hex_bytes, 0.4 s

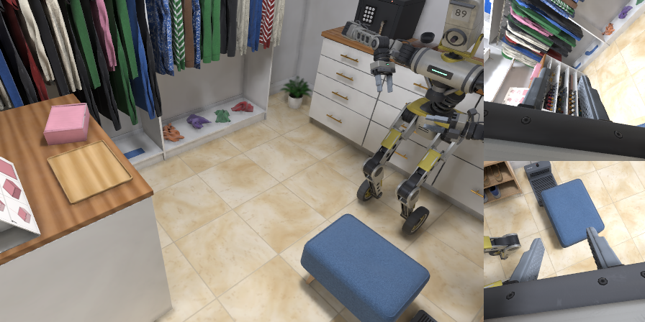R 668 640 1340, 12 76 -64, -88 -21 -42, 60. L 766 661 1103, -82 12 55, 26 95 19, 40. Base. Camera 1676, 3 63 78, 100 -4 0

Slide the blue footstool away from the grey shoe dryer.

7F57F97F87F07F68147577FF7FC809800800800A287A77FB8C7
